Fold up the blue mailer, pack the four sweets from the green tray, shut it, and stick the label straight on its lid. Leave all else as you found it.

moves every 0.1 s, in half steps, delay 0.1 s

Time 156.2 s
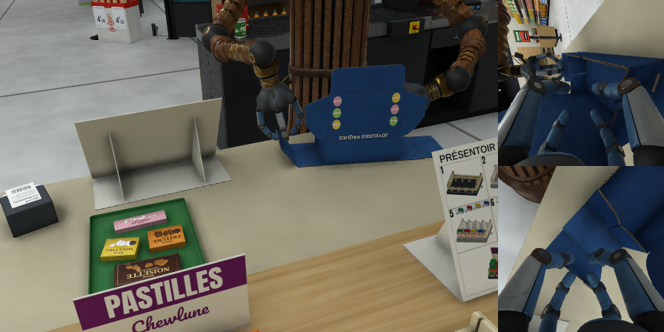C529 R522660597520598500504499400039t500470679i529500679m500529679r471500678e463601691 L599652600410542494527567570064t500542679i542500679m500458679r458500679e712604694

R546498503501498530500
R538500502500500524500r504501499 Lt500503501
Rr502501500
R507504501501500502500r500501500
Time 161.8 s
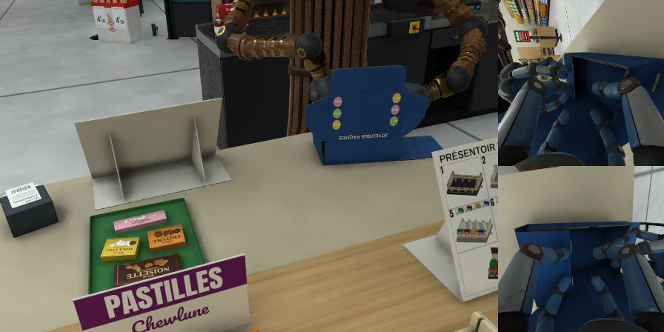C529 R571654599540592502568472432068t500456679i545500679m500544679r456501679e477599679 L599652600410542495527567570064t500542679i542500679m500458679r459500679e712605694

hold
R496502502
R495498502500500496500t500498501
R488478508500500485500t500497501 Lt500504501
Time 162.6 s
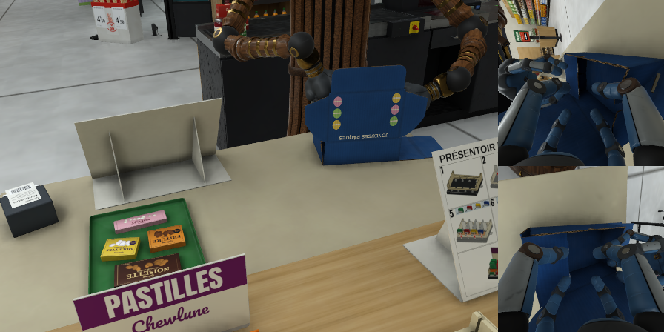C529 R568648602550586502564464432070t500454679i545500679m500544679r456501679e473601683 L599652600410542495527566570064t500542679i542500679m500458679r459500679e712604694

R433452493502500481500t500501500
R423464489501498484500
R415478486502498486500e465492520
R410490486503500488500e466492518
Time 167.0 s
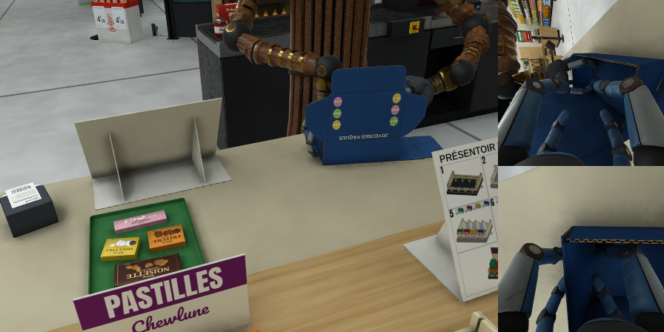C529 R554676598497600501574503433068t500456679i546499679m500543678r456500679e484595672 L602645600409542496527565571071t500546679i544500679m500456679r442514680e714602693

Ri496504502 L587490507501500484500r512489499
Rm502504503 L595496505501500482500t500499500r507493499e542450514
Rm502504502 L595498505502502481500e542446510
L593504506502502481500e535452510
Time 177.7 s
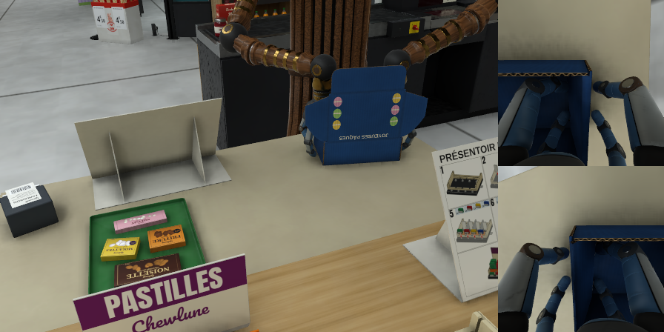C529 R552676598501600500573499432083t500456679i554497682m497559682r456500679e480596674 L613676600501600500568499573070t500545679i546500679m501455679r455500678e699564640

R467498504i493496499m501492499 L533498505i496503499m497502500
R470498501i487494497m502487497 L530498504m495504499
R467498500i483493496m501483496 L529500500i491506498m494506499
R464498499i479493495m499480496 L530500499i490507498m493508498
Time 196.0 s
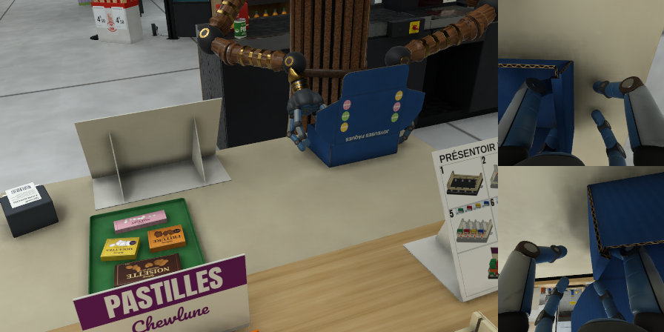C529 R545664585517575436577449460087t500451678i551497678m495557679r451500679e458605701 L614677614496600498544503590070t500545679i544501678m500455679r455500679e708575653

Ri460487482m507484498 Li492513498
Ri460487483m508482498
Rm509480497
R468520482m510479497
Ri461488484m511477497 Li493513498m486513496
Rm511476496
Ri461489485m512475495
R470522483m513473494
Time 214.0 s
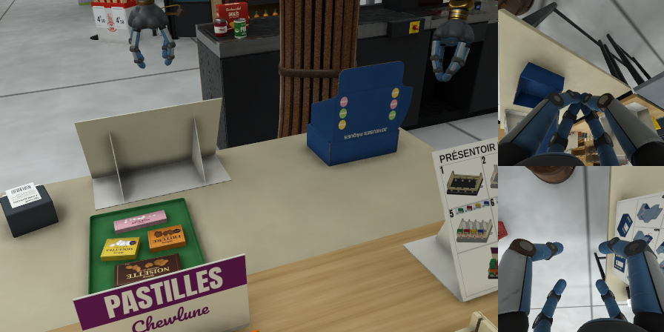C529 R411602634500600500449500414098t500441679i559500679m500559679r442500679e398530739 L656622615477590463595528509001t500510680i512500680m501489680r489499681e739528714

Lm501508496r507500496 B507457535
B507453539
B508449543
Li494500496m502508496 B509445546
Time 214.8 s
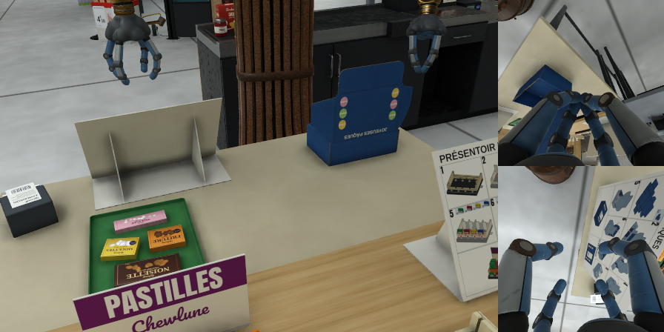C529 R404602596500600500472500404098t500441679i559500679m500559679r442500679e364530692 L646622637487590458590528532001t500510679i513500680m502489680r489499680e700528755

Li494501497 B512434555
B511433555
B511433556
B512433556
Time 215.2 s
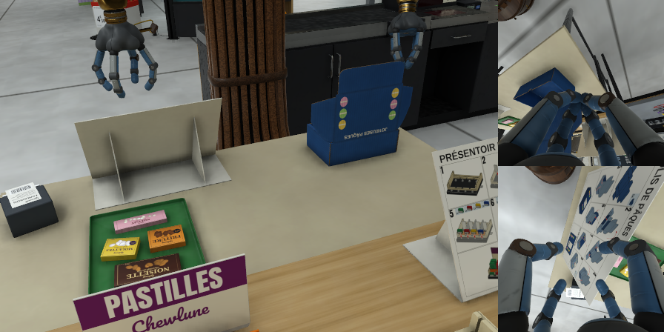C529 R405602565500600501491501400098t500441679i559500679m500559679r442500679e349530657 L634622652495590456583528549001t500510679i513500679m501489680r489499680e669528776

B512434555
Lm500506496 B511435554
B511437553
B511439551
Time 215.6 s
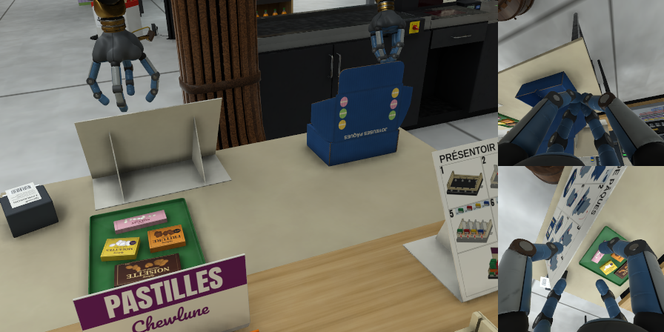C529 R411602539500600501508501400098t500441679i559500679m500559679r442500679e340530619 L622622663503590456573528562001t500510679i513500679m501489680r489499680e635528792

Lr506500497 B510441548
Li495501497 B509444546
B508448543
Lt500496497m501506497 B508452540
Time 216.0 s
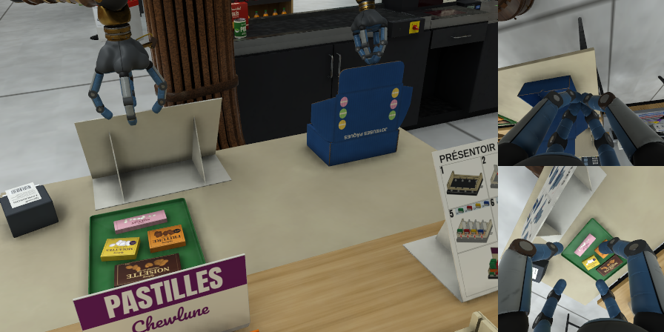C529 R419602517500600501523501403098t500441679i559500679m500559679r442500679e338530585 L610622671509590457563528573001t500510679i513500679m501489680r489499680e603528801

B507457536
Lr505500497 B506461532
Lt500496498 B505466528
B504471524
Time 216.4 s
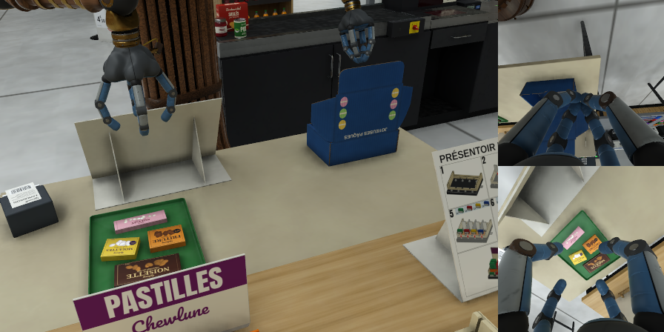C529 R427602502500600500533501406098t500441679i559500679m500559679r442500679e339530560 L600622676514590458555528579002t500511679i513501679m502489680r489499679e578528804

B503477519
B502482515
B502488510
B501493505
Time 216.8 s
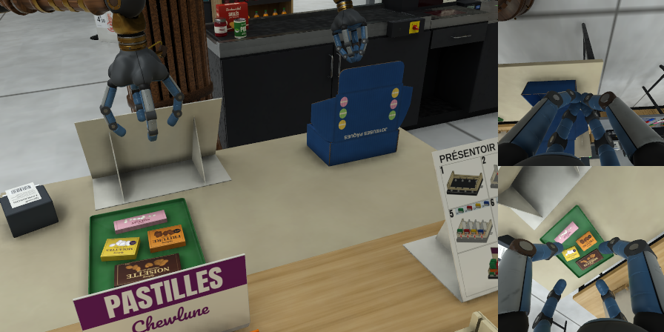C529 R432602495500600500538501408098t500441679i559500679m500559679r442500679e341530546 L595622678516590459550528582002t500511679i513501679m501489680r489499679e565528805

hold
Li495501497
Lm500505496
Lr505499497
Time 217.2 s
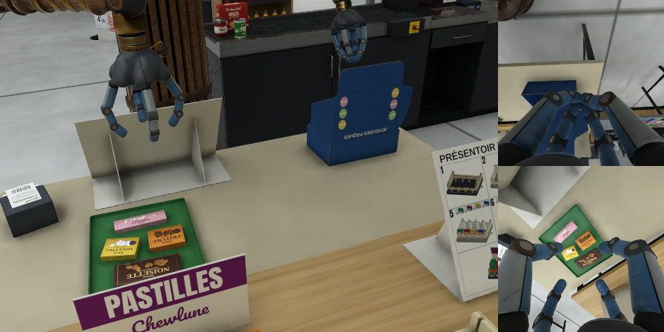C529 R433602494500600500539500408098t500441679i559500679m500559679r442500679e341530544 L595622678516590459550528582002t500511679i513501679m501489679r489499679e563528805

Lt500497497m500505497
hold
Lt500503499i502501500m500497500r497500500
Lt500501500i500501500m500501500r500499500
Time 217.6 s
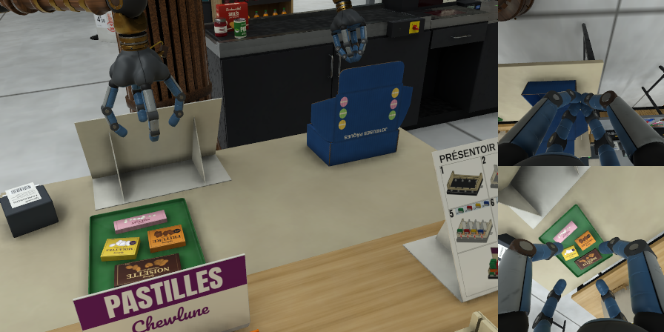C529 R433602494500600500539500408098t500441679i559500679m500559679r442500679e341530544 L595622678516590459550528582002t500511678i513501679m501489679r489499679e563528805

Lt500501500m500501500r500499500
Lt500501500m500501500r500499500
Lm500502500r501500500
Li498500500m500502499
Lr501499500
Lm499502499r502499499
Li497500499
Li496500499
Lt500505500
Li496500499
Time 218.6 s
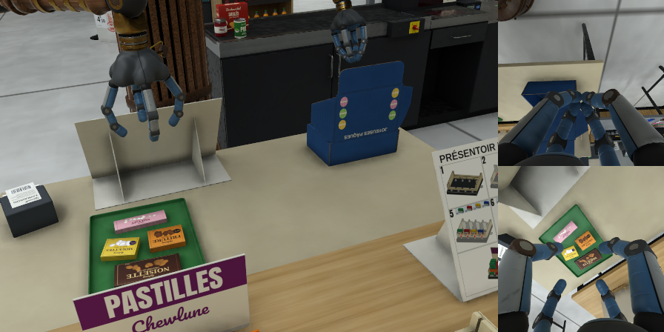C529 R433602494500600500539500408098t500441679i559500679m500559679r442500679e341530544 L595622678516590459550528582006t500514678i512502680m501488680r487499680e563528804

Lt500505500r502499500
Lt500498498i494499495m499506495r505498496
Lt500484490i477499482m499523482r523498482
Lt500473482i463499467m499537467r537498467
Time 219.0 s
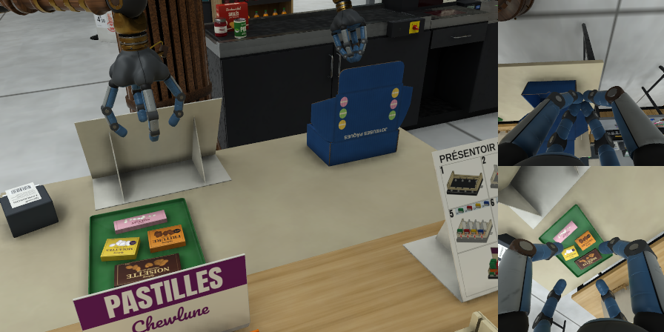C529 R433602494500600500539500408098t500441679i559500679m500559679r442500679e341530544 L595622678516590459550528582009t500518677i509503678m501489678r489499679e563528804

Lt500474481i463499466m499538465r537498466
Lt500481487i471499475m498530475r528498476
Lt500488492i478500483m497522483r520498484
Lt500494496i486500490m497514490r511498491
Lt500500499i495500496m496505496r503499497
Lt500505502i503500501m496498501r496499502
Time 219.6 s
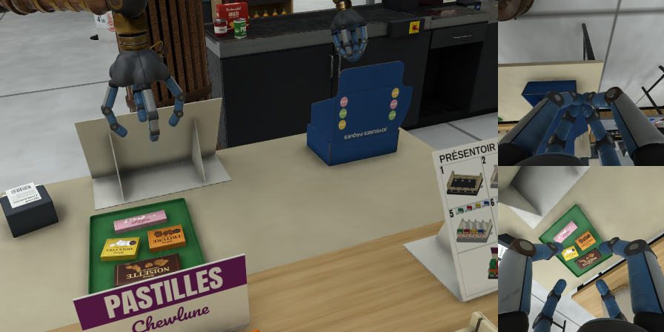C529 R433602494500600500539500408098t500441679i559500679m500559679r442500679e341530544 L595622678516590459550528582005t500515675i508503675m501490676r491500675e563528804

Li503499501r496499502
Li502499501m497499500
Lt500496498i494499497m498506496r505499497
Lt500483490i476499484m499523483r523499483
Lt500473482i463499469m499536468r536499469
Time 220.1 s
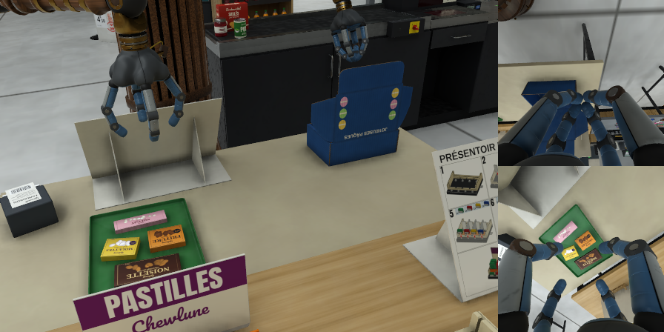C529 R433602494500600500539500408098t500441679i559500679m500559679r442500679e341530544 L595622678516590459550528582011t500518676i510502676m498488677r487500677e563528804

Lt500476483i465500469m499535469r534498470
Lt500483488i473500478m499527478r526498479
Lt500489493i480499486m499520486r518499487
Lt500495496i488499492m499512492r510499493
Lt500501500i497498498m499504498r502499499
Lt500506502i504499502m499497502r495500503
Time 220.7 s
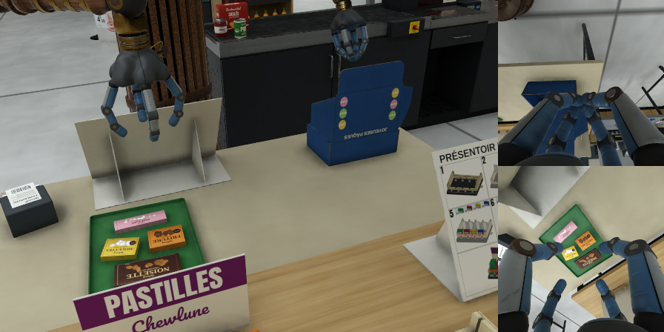C529 R433602494500600500539500408098t500441679i559500679m500559679r442500679e341530544 L595622678516590459550528582004t500514674i506501674m498490675r490502674e563528804

Li504499502
Lm499499501
Lt500490495i486499491m500516490r515499491
Lt500477487i469500477m501533476r532499477
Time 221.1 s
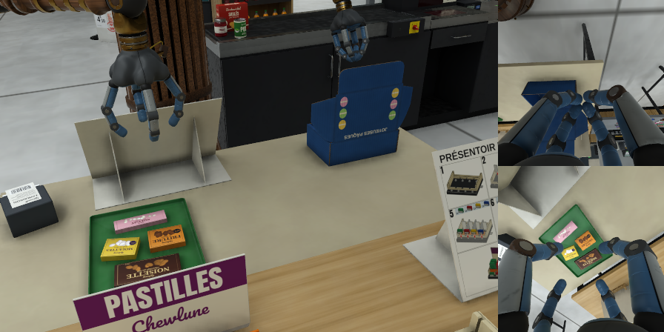C529 R433602494500600500539500408098t500441679i559500679m500559679r442500679e341530544 L595622678516590459550528582013t500519676i510500676m497487677r486502677e563528804

Lt500472481i462499466m501540465r539499466
Lt500478485i468499472m501534471r533498472
Lt500484489i475500480m501527479r526499480
Lt500490493i483501487m500519486r518499487
Lt500495497i491501494m500511493r510500494
Lt500501500i499501499m499503499r502500499
Lt500505502i505501502m500497502r496500502
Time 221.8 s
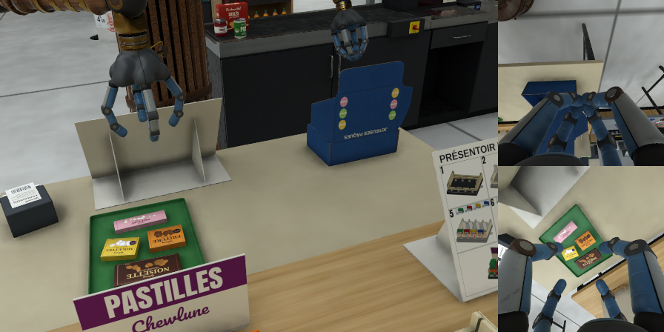C529 R433602494500600500539500408098t500441679i559500679m500559679r442500679e341530544 L595622678516590459550528582005t500515675i506501674m496490675r490504675e563528804

hold
Lt500502501i503501502r498500501
Lt500492496i490500494m500510493r510500494
Lt500479488i472500480m501528479r528499480
Lt500471480i461500466m500539466r539499466
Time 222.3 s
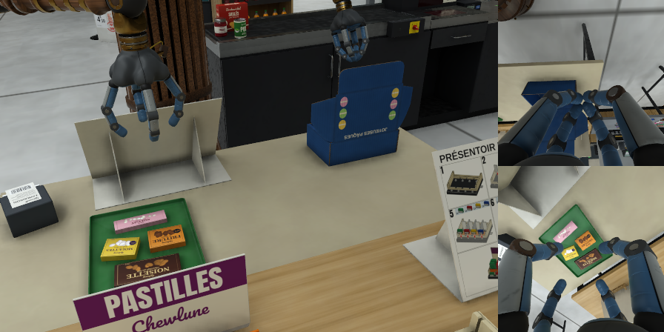C529 R433602494500600500539500408098t500441679i559500679m500559679r442500679e341530544 L595622678516590459550528582009t500518676i509502675m496489675r488504675e563528804

Lt500479486i470500476m501530476r530498476
Lt500486491i479499484m501522484r522498484
Lt500492495i487499491m502514491r514497491
Lt500498498i495499497m502505497r506498497
R498506501 Lt500504501i503500502m502497502r497499502
R500544496 Lt500504501i504500502m502496502r496499502
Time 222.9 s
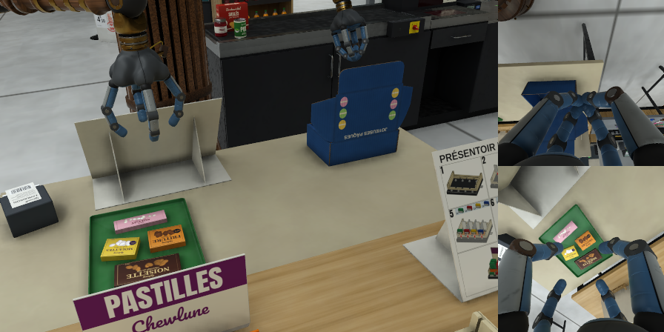C529 R433602494500600500539500408098t500441679i559500679m500559679r442500679e341530544 L595622678516590459550528582006t500516675i507501675m496490675r490504675e563528804

R503586488e514550496
R503606483e521554493 Lt500495498i495500496m502506496r506499496
R503608483e522554495 Lt500482491i476500483m501525483r524499483
R502606486e518560501 Lt500472482i463500468m501537468r538499469
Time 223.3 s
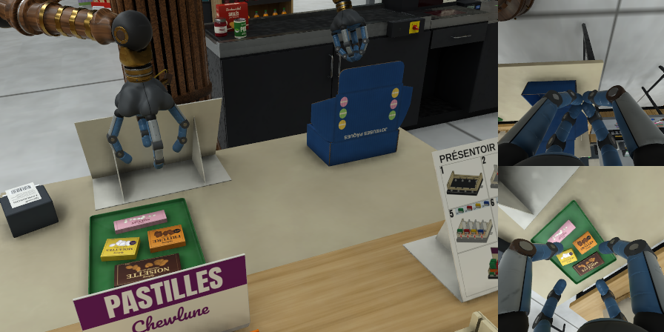C529 R433621491499600501539501408098t500441679i559500679m500559679r442500679e344539543 L595622678516590459550528582008t500516675i508502675m498489675r489503675e563528804

R500604487e519560502 Lt500476484i467500471m501534471r534499472
R501606488e524558500 Lt500483488i474500479m501526479r526499480
R504606485e529556500 Lt500489493i482501487m500519487r519498488
R504604485e531556501 Lt500495496i490501493m500511493r511498494
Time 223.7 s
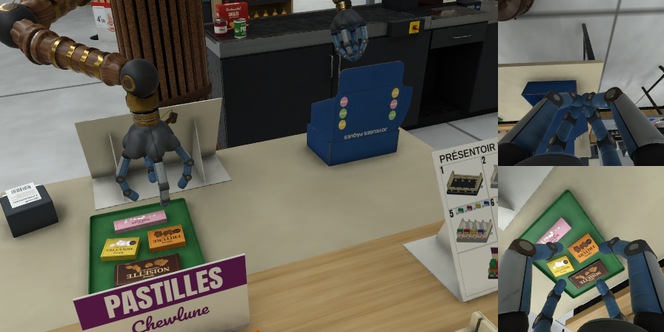C529 R434642488499600501538501408098t500441679i559500679m500559679r442500679e348552543 L595622678516590459550528582003t500513675i506501674m498491674r491503673e563528805

R503598488497498499500e531550501 Lt500501500i498502499m500503499r502498499
R500560491 Lt500505502i505502503m500496502r496499503
hold
Lt500502501
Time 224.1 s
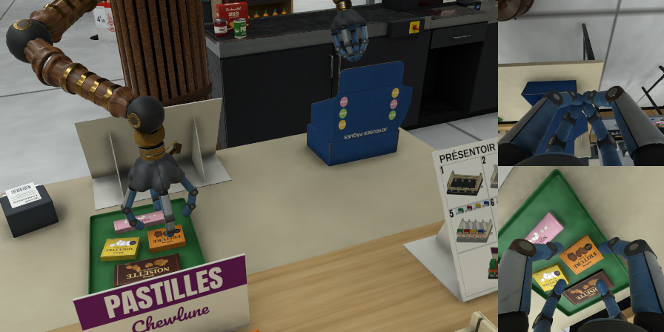C529 R435662485500600501539501408098t500441679i559500679m500559679r442500679e354562543 L595622678516590459550528582011t500518676i509503676m498488676r488503676e563528805

Lt500488494i484500490m501517490r516499490
Lt500476485i467499475m501534475r533499475
Lt500472480i462499466m500539466r538499466
Lt500480486i470499476m500530476r530498476
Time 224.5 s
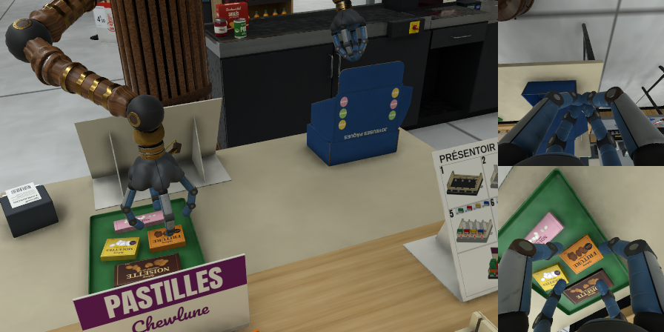C529 R435662485500600500539500408098t500441679i559500679m500559679r442500679e354562544 L595622678516590459550528582003t500514675i507503674m499491674r492503674e563528805

Lt500486490i478499483m501522483r522499483
Lt500492494i486498490m501514490r514499490
Lt500498498i494499496m501506496r506500496
Lt500503501i503499501m501498501r497500501
R499502503 Lt500504502i504499502m501496502r496500502
R498528501
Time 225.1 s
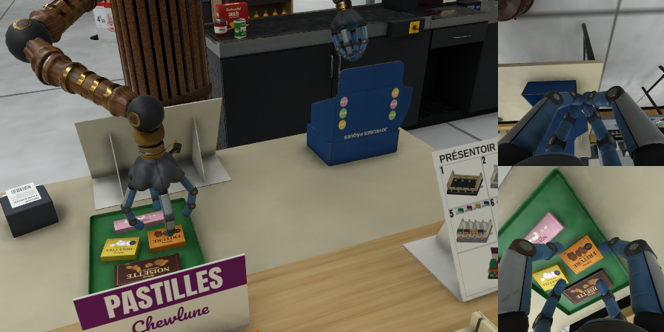C529 R435662485500600500539500408098t500441679i559500679m500559679r442500679e354562544 L595622678516590459550528582008t500517675i508502675m499489675r490503675e563528805

R497558499 Lt500498499i498500499m500503499r503499499
R498558501 Lt500484491i479499486m500522486r522499486
R498538501 Lt500473483i464499471m500537471r537499471
R496524502 Lt500474482i464499468m500537468r536499469
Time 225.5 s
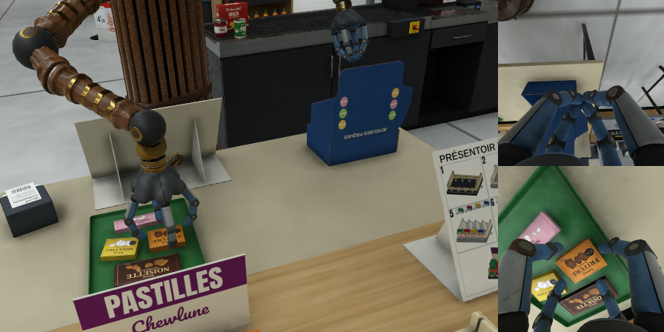C529 R435672485500600501539501408098t500441679i559500679m500559679r442500679e356567545 L595622678516590459550528582006t500516675i508502675m499490675r491503675e563528805

R497520503e509508500 Lt500481487i471499477m500529477r528499477
R498512501e508502498 Lt500487492i479500485m500521485r521498485
Rr499500500 Lt500493495i487500491m501513491r513499491
Lt500499499i495501497m501505497r505499497
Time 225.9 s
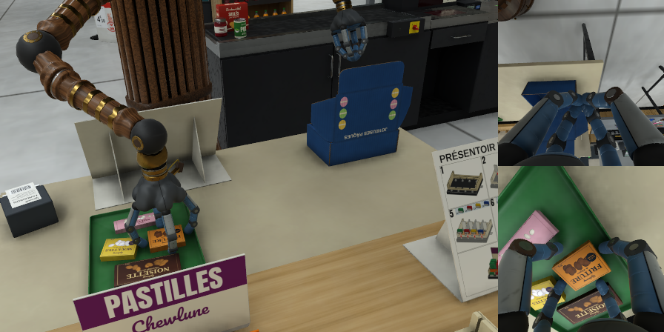C529 R434676485500600500539500408097t500441679i559500679m500558679r442500679e357569545 L595622678516590459550528582003t500514675i507502674m499491674r492503674e563528805

Rt500505500i496500500m500496500r504500500 Lt500504502i504501502m501497502r496500502
R498502501i495500500m500495500r505500500 Lm502497502
Rt500505500 Lt500502501
Rt500505500i495500500m500495500r505500500 Lt500497499i497501499m501503498r504499499
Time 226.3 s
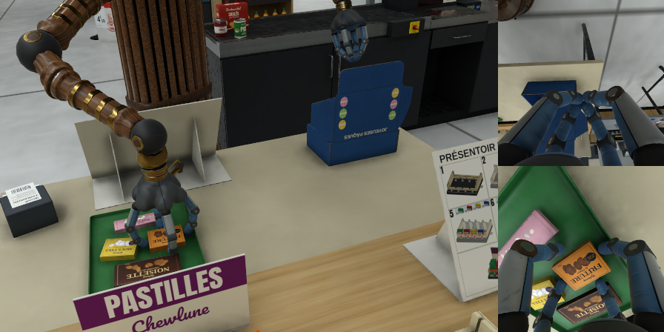C529 R434676484500600500539500408091t500445679i556500679m500556679r444500679e357569545 L595622678516590459550528582011t500518677i510503676m500488676r489503676e563528804

Rt500505500i495500500m500495500r505500500 Lt500484491i478500486m500522485r522499486
Rt500505500i501500500m500495500r500501500 Lt500474482i464499470m500536470r536499471
R499502503t500505500i501500500m500495500 Lt500477484i468499472m500533473r533499473
Rt500505500m500495500 Lt500484489i476499481m500524482r524499482
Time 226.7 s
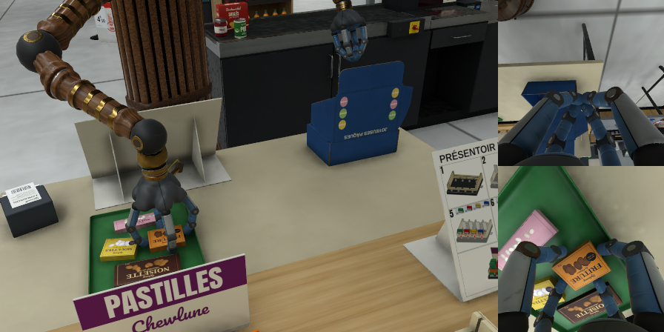C529 R434676485500600500539500408079t500451679i555500679m500550679r446500679e357569545 L595622678516590459550528582004t500515675i508503675m501491674r493503674e563528804

Rt500505500m500495500 Lt500490494i484498489m499516489r516500489
Rt500501500i499500500m500499500r501500500 Lt500496497i492498495m499508495r508500495
Rt500504499i493500499m500494499r507500499 Lt500502500i500498500m498499500r500501500
Rt500507497i488500497m500489496r513500497 Lt500504501i503499502m498496502r497501502
Rt500509496i486500496m500486495r515500496
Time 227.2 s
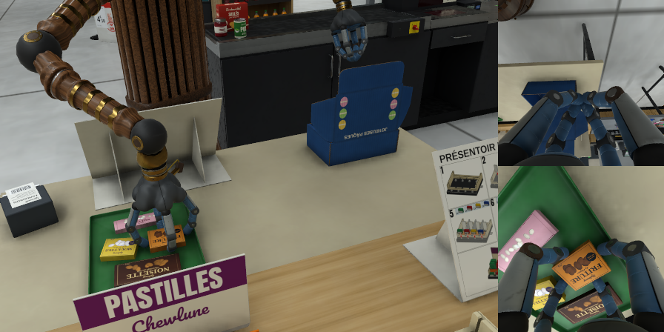C529 R434676485500600500539500408073t500455679i555500679m500548679r446500679e357569545 L595622678516590459550528582008t500517676i509503675m501489675r492503675e563528804

Rt500509497i487500497 Li502499501
Lt500490495i487499492m500514492r512499492
Lt500478487i470499478m500531478r529499478
R499498503 Lt500473482i463499468m500538468r536499469
